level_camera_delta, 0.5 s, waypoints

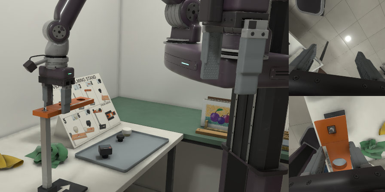R -249 262 910, -1 100 0, -90 0 44, 55. L 124 76 459, 0 100 1, 26 1 -96, 94. Base. Camera 1333, 1 23 97, 100 -4 0

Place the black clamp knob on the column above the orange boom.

R500500500500500499515 L500500500 B500500500
